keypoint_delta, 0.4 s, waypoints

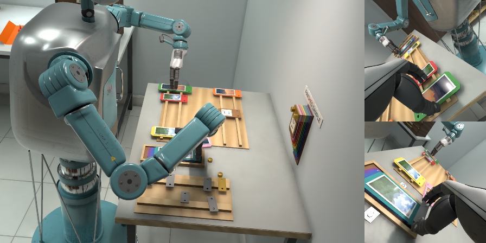R 109 766 973, 1 100 1, 3 -1 100, 55, tips 15 11 125, 21 81 126, 4 81 126. L 22 765 1425, 0 100 0, 4 0 100, 64, tips 15 -7 125, 21 -86 125, 4 -87 125. Base. Camera 808, 4 56 83, 100 -7 0

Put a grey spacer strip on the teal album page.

R500516500500500514500500486t500504500i500498500m500498500 L500499501t500500500i501500500m500500500 B500500500
